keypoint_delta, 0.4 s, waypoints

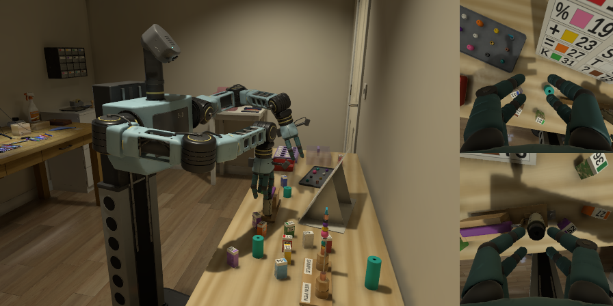R 113 477 1115, 0 100 0, -36 0 -93, 32, tips 19 -24 131, 19 24 131, -19 24 131, -19 -24 131. L 269 404 1342, 35 94 -3, -9 0 -100, 33, tips 19 25 131, 19 -25 131, -19 -25 131, -19 25 131. Base. Camera 575, 0 28 96, 100 1 0

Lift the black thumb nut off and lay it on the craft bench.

R507500509527499484471499518t500500500i500500500m500500500r500500500 L500500500500500504499500495t500500500i500500500m500500500r500500501 B500500500
